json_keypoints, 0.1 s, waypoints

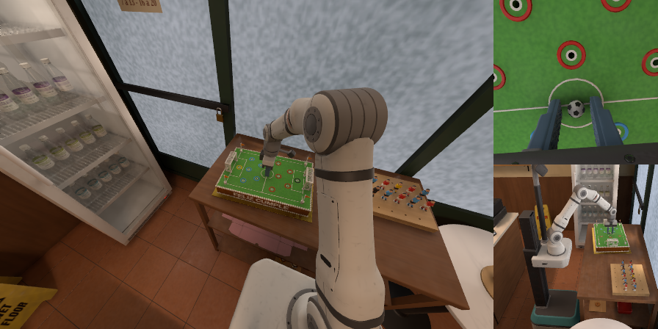R 521 286 80, -1 0 -100, -100 -9 1, 30. Base. Camera -2 181 679, 64 26 -73, 38 -92 0
{"arm": {"points": [522.1, 286.2, 200.4, 546.0, 288.8, 80.2, 496.3, 284.1, 80.6]}, "base": [0.0, 0.0, 0.000]}

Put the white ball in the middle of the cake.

{"arm": {"points": [522.9, 281.5, 239.1, 547.1, 284.2, 118.9, 496.6, 279.4, 119.4]}, "base": [0.4, 0.0, 0.000]}
